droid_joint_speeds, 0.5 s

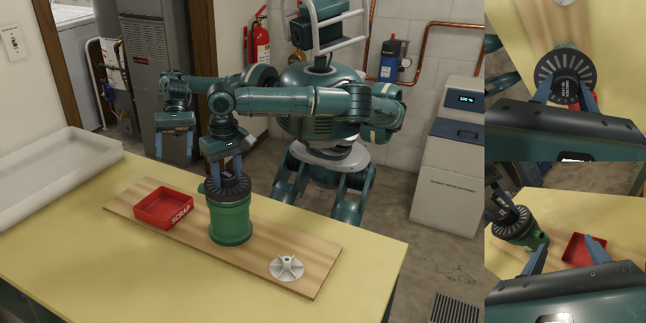R joints 88 75 -70 124 -98 52 20, 490 -220 188, 68 46 -57, 55 -83 0, 72. L joints 117 -1 -103 56 -60 95 118, 513 -27 186, 0 1 -100, 89 -45 -1, 46. Torso joints 249. Base. Camera 1172 463 730, -71 -48 -52, -54 84 -4

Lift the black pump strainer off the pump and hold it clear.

[0.00, 0.00, 0.00, 0.00, 0.00, 0.00, 0.00, 0.35, 0.04, 0.00, -0.07, 0.01, 0.06, -0.04, 0.68, 0.67, 0.000, 0.000, 0.000, 0.000]
